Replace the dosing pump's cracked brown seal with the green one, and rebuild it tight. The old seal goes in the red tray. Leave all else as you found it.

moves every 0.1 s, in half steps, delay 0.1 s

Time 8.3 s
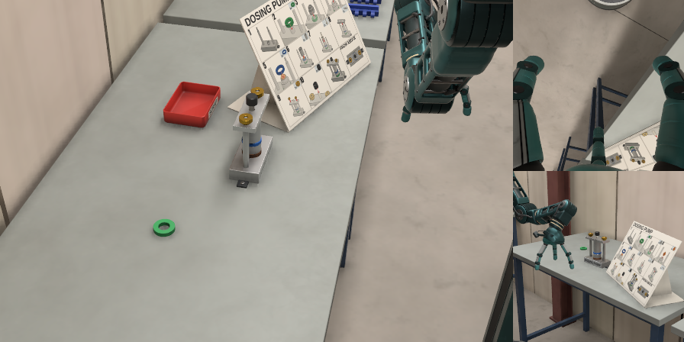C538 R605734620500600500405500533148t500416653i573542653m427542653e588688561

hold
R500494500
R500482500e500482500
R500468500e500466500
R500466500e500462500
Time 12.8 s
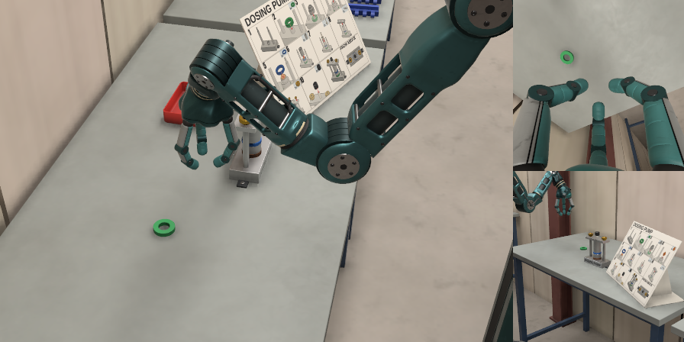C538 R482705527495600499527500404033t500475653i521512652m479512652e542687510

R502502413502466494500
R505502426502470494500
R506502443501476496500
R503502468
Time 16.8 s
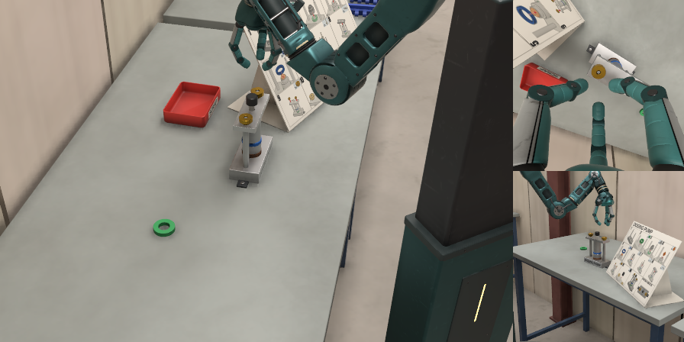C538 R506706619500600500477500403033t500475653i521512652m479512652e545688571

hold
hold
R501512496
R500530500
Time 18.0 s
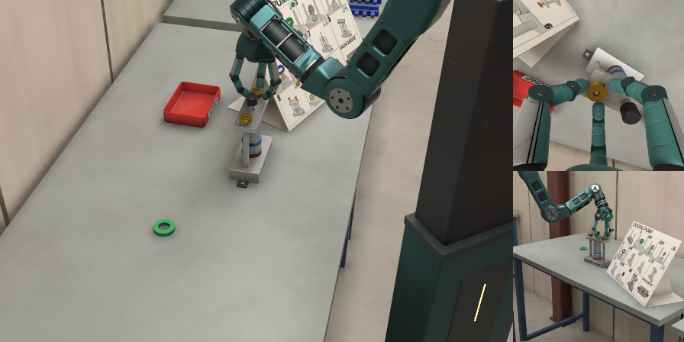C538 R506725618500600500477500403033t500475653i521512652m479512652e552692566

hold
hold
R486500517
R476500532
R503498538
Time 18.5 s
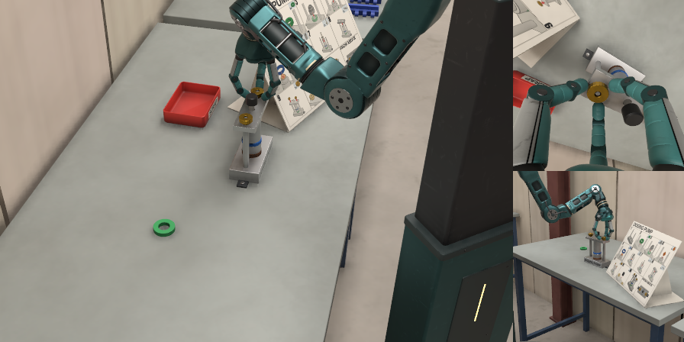C538 R506725618500600500478500403033t500475653i521512652m479512652e551692567

R536500532i492496498
R545502488i490494497
R535500439i496497499
R507502427i499500500
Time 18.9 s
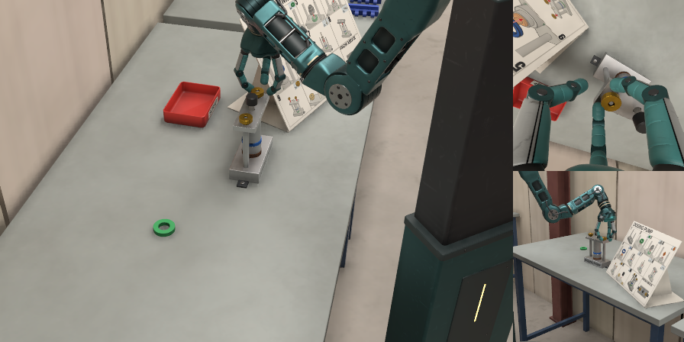C538 R509725623499600501477501403036t500475653i522513652m475514653e554693568

R477500450m511494497
R444498490
R428500523m502499499
R455502547t500512497m500500501
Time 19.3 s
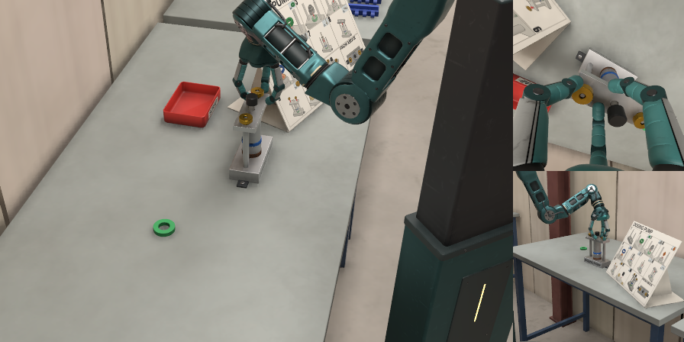C538 R507725614501600501476501403039t500465655i521512652m479512652e552693564

R507504556t500511497m499500501
R545498544t500502499
R562498523t500499500i488493497
R552500478i488493497
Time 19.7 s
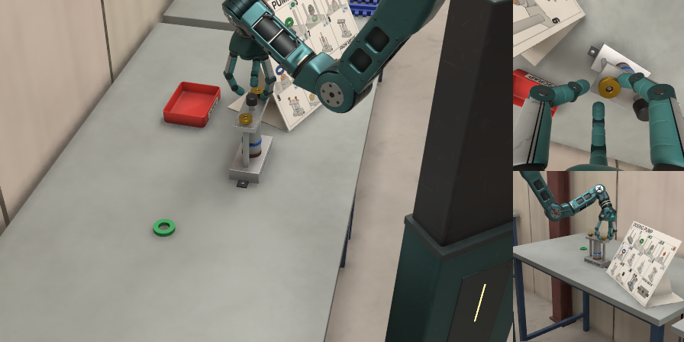C538 R504725622501600500477500403038t500478652i530518655m478512653e550691569

R529502437i496498499
R491504435i499500500m511494496
R455500466i502501501m513492496
R439498504m505497498
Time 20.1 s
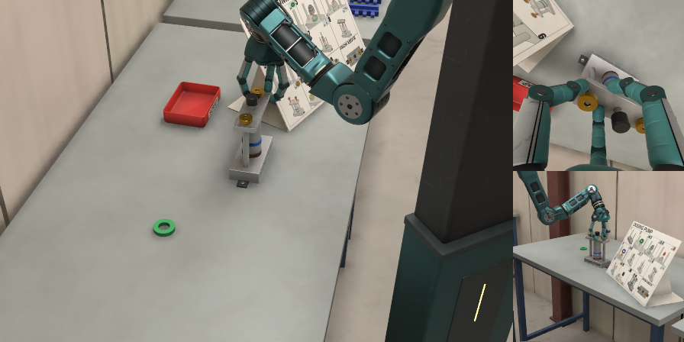C538 R509725615500600500477500403034t500475652i520511652m475514653e556694563

R435500530t500508498i501501500m501500500
R475502551t500513497m498501501
R526502557500498500500
R555498536t500501500
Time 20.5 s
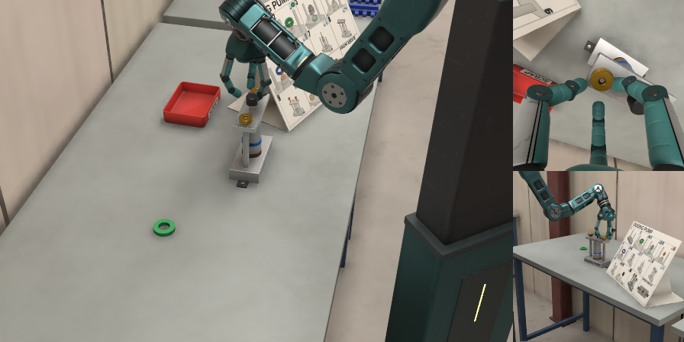C538 R500725619501600499477499403037t500475652i528516654m480512652e548690568

R558496501t500499500i486492496
R540500460
R518504432i498499499
R480504445i501500501m512493497
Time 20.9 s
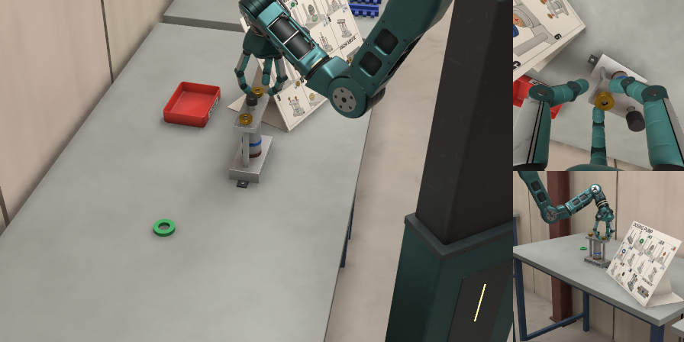C538 R510724620499600500478500403040t500476652i520512652m468518655e555693566

R441498483m509495497
R434498518m503498499
R447502538t500511497m499500500
R495502553t500511497
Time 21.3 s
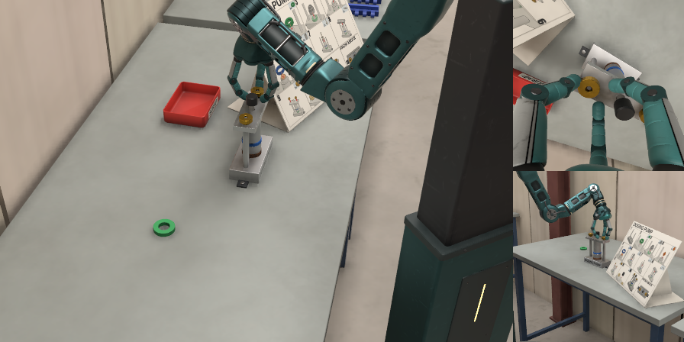C538 R503724616500600501477501403037t500467654i521512653m480512652e550692566

R541498553t500503499
R561498525t500500501i489494497
R554498482t500498501i487492496
R531502448i495497498
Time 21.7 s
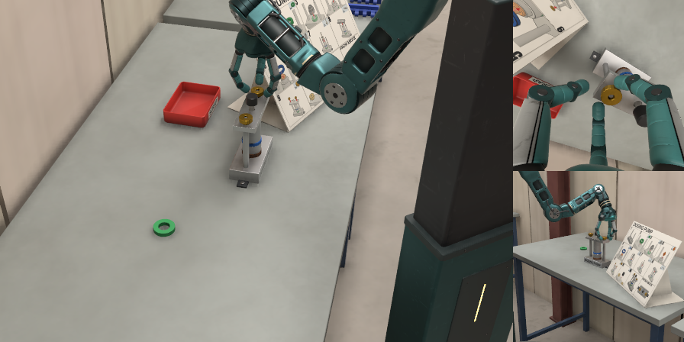C538 R507725623500600500478500403035t500477652i525514654m478512652e552692569

R505504433i499500500m509495498
R464502458i501501501m513492497
R432498496m506496498
R438500530t500506498m501499499
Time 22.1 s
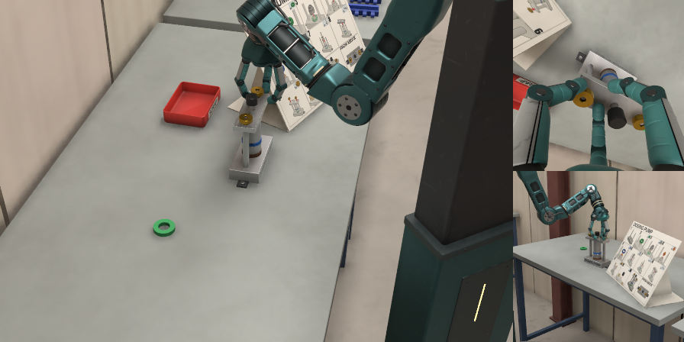C538 R508725613501600501477501403036t500470654i520512652m478513653e554694564

R468504546t500514496m499501500
R514502554t500509498
R551496550t500502500
R561498511t500498500i487493496
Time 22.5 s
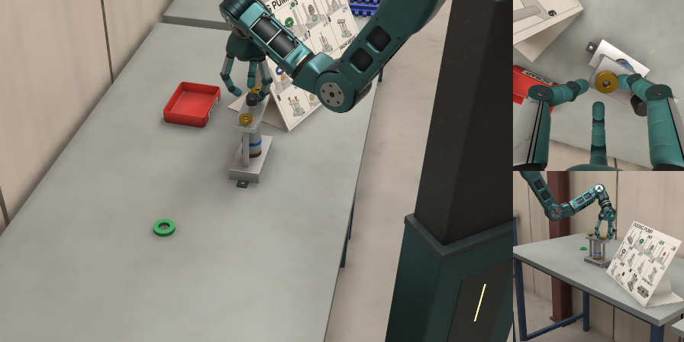C538 R502725621501600499478499403039t500477652i532519655m479512652e549690569

R546500462t500497500i489493496
R519504438i497498499
R497504442i501500500m511494497
R479498485t500500501i502501501m511493497
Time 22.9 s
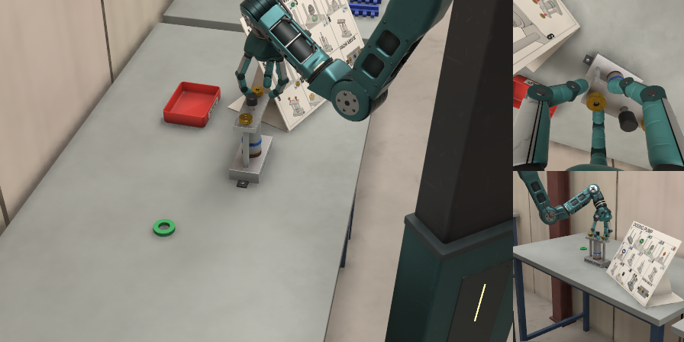C538 R510725617499600500478500403038t500475652i519511651m470517654e556694564

R473498528m504498499
R477500533m501500500
R487502518t500504499
Rt500502499m499501500
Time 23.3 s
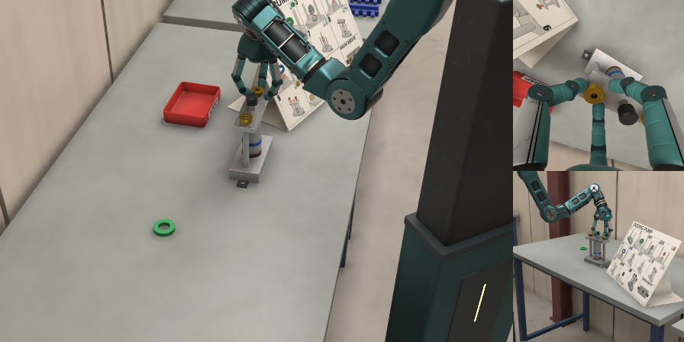C538 R506724618500600500478500403032t500474653i521512652m480512652e552693566

Rt500500499
Rt500499500
hold
R502500501
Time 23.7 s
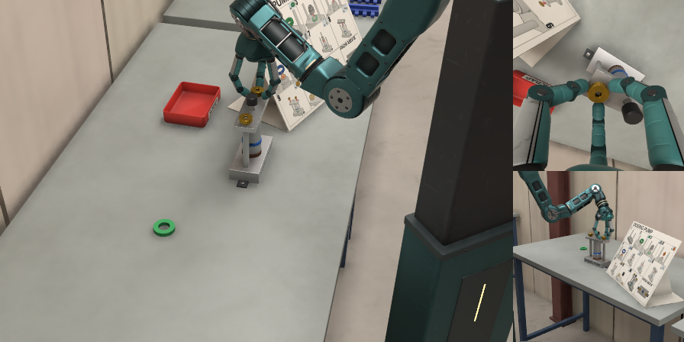C538 R506724618500600500478500402033t500475652i521512652m479512652e552692566

hold
hold
R501500498
hold
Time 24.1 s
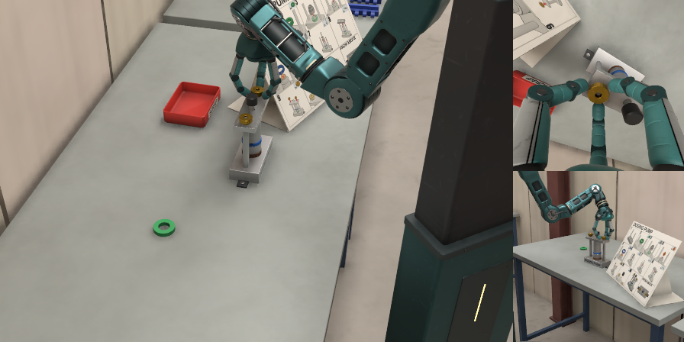C538 R506725618500600500478500402033t500475652i521512652m479512652e552692566

hold
R484500516
R475500529
R503500534
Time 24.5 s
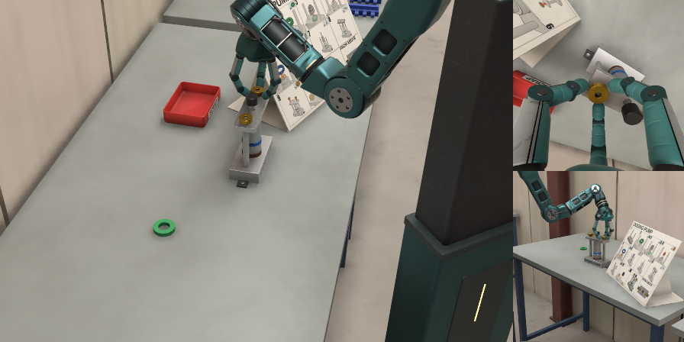C538 R505724619500600500478500402034t500475652i522513653m479512652e551692567

R537500528i493496498
R545500488i491495497
R534500441i497498499
R507504430m506497499
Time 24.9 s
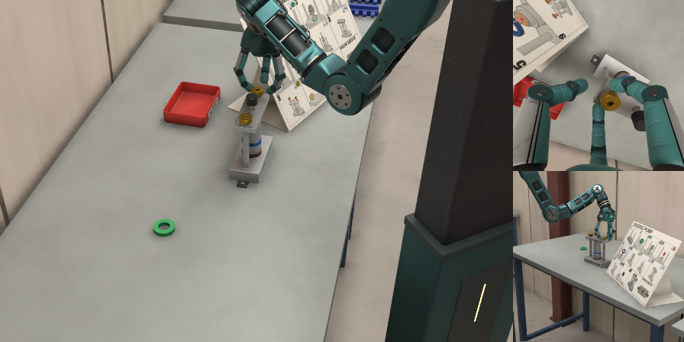C538 R509724623499600501478501403037t500475652i522513652m473515654e554693568

R478500451m512493497
R445498488i501500500
R429500521t500505499m501499500
R455502547t500512497
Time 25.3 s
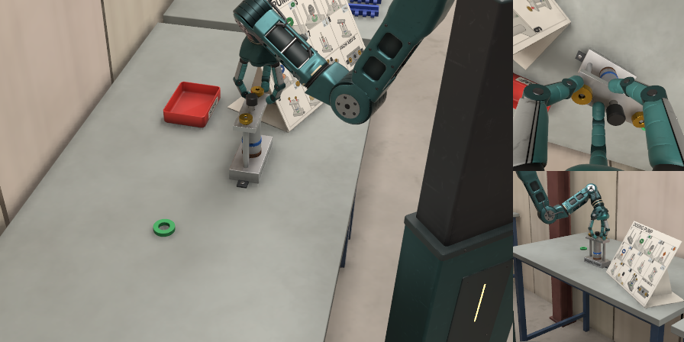C538 R507724614501600501477501403038t500465655i521512652m480512652e552693564

R506504555t500512497
R544498542t500503499
R560496522t500499500i489493498
R552500478i489493498
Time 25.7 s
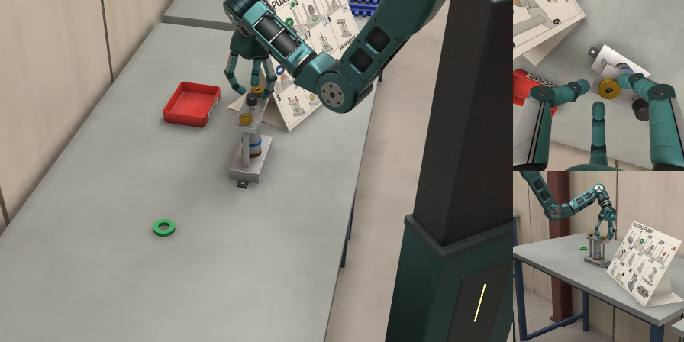C538 R504724622501600500478500403037t500478652i530517654m479512653e550691569

R530502436i496498499
R491506435i499500500m511494497
R455500466i502501500m513492496
R439498504m504497498
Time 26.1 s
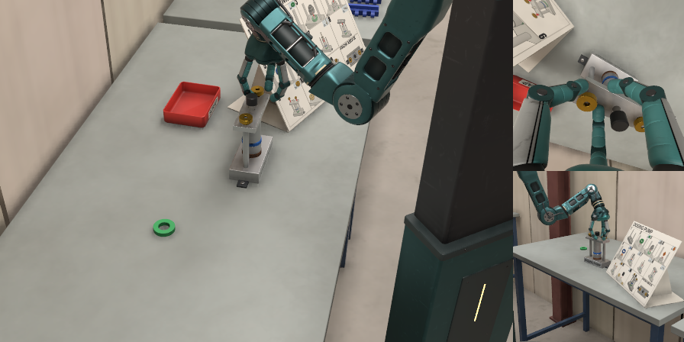C538 R509724614500600500478500403034t500475652i520512652m475514654e556694563

R435500530m501500500
R473502549t500513497
R526502557m498501501
R555498533t500501500i494496499
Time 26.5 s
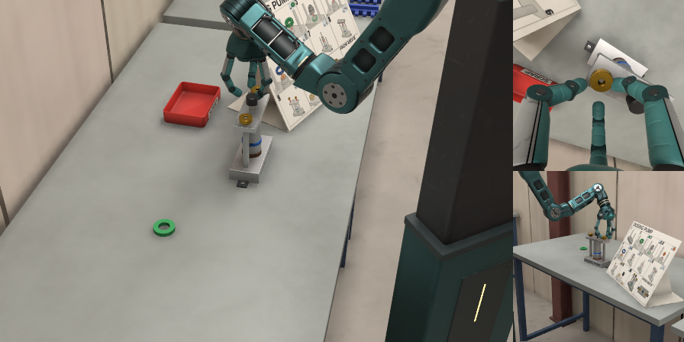C538 R501724619501600499478499403037t500475652i527516654m480512652e548690568

R558498501i487492497
R542500461
R519504430t500499500i498499499m506497498
R478504444m513492496
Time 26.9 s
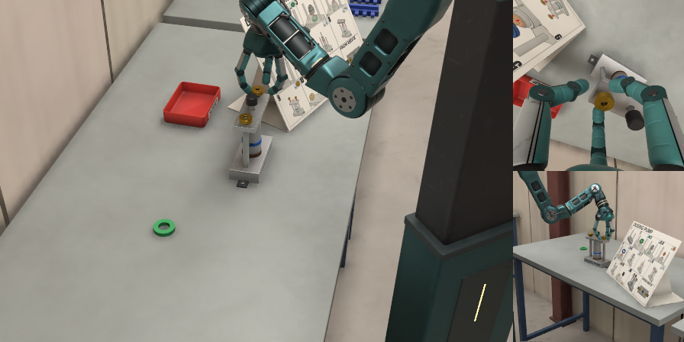C538 R510724620498600501478500403040t500476652i521512652m467519655e555693566

R439498482m510494497
R436498519m502499499
R445502540t500511497
R493502551t500512497m498501501
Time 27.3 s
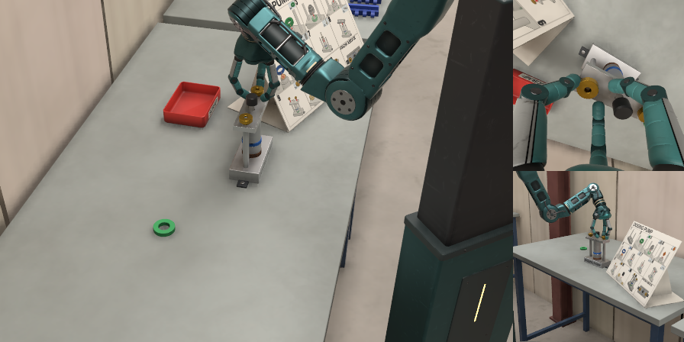C538 R504724615500600501477501403037t500466655i521512652m480511652e550692566

R541498553t500504499i499499500
R562498523t500500501i490494498
R554500482t500498501i488493497
R531502448i495497499
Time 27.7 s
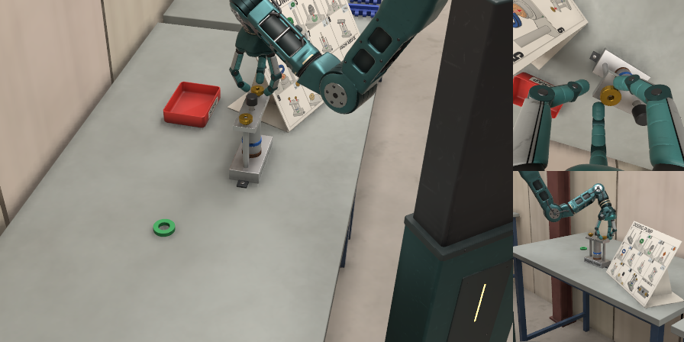C538 R507724623500600500478500403035t500477652i525514653m478513653e552692569

R505504433i499500500m510494497
R463502459i501501500m513492496
R432500496m506497498
R437500531m501500500
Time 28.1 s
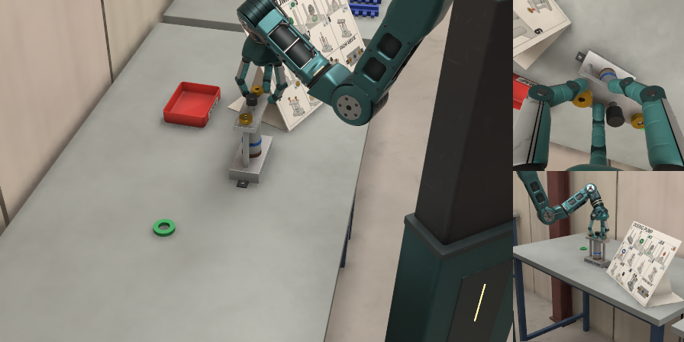C538 R509724613501600501477501403035t500471654i520512652m478512652e554694564

R468504546t500514496
R515502552
R552498548t500502499m499501500
R562500509t500499500i488493497
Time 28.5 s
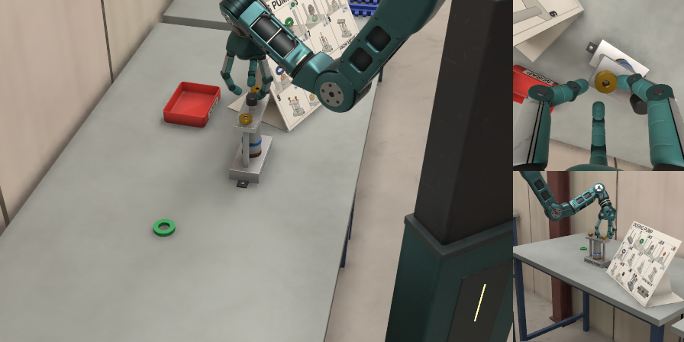C538 R502724621501600499478500403039t500477652i532518654m479512652e549690569

R546502462t500498501i491495498
R517504437i498499500
R496504443m512493497
R479500488m511494497
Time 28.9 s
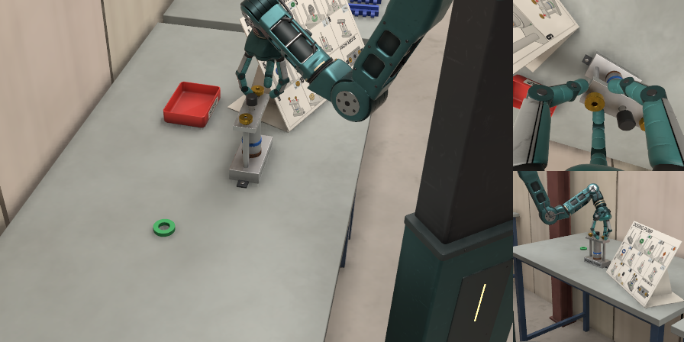C538 R510724617499600500478500402037t500475652i520512652m471517654e556694564

R475500529m503498500
R479500534
R489502516t500503499m498501501
hold
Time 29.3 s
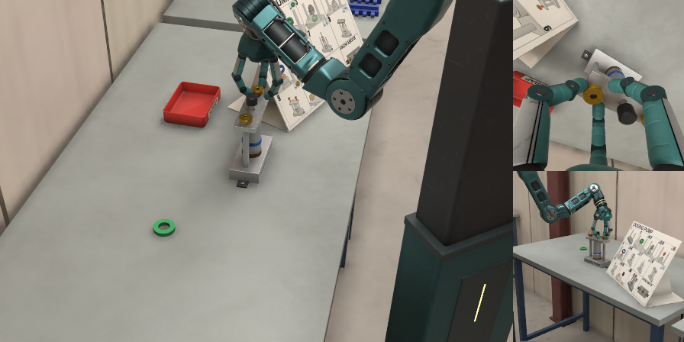C538 R507724618500600500478500403032t500474653i521512652m479512652e552693566

hold
hold
hold
R501500503t500505500i496498500m505497500
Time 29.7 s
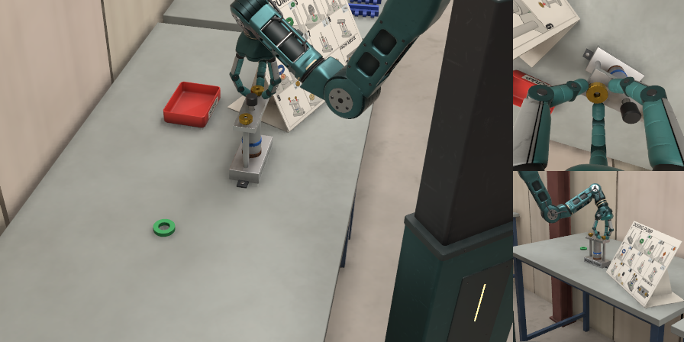C538 R506724618500600500478500402032t500475652i521512652m478512653e552692566

hold
Rt500505500i496498500
Rt500499500i496497500m501500499
Rt500507497i491495496m510494495
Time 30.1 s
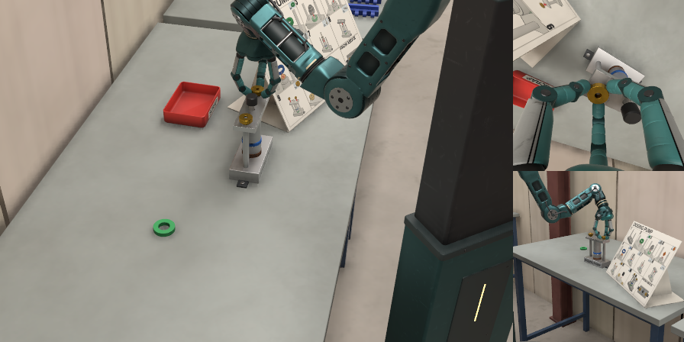C538 R506724618500600500478500402026t500478653i518511653m481511653e552692566

Rt500515493i483490490m519489490
Rt500516493m519489490
hold
R500500500500486500500
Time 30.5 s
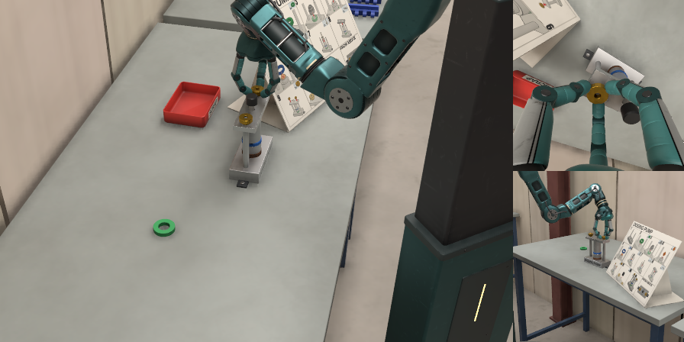C538 R506724618500600500478500402023t500479652i516509652m482510652e552692566

R500500500500460500500
R500498500500448500500m517489491
R500496500500452500500t500516493i483490490m520488489
R501494498500458500500t500518491i480488488m522487487
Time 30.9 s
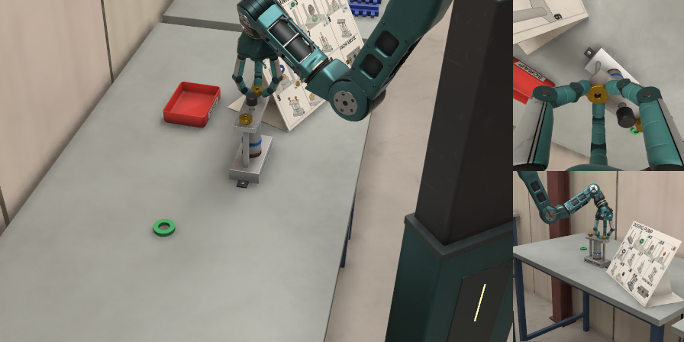C538 R506724618500600500501500400024t500479652i517510652m482510652e555694565

R500492500500462500500t500520490i478487486m524485485
R498486499501472503500i479488487m525485484
R498480499501486503500m525485484
R504476501500496500500m525485484
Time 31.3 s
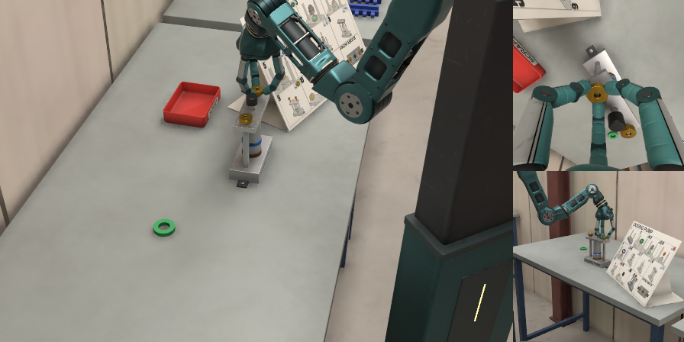C538 R506723618500600500527500404023t500479652i516509651m482511653e558695565

R515480503498502499500t500515493i486492492m518488490
R532488510500506500500t500514493m518488490
R551498518500510500500t500516492i484490491m520487488
R564516523500512500500t500518491i482489489m523485486
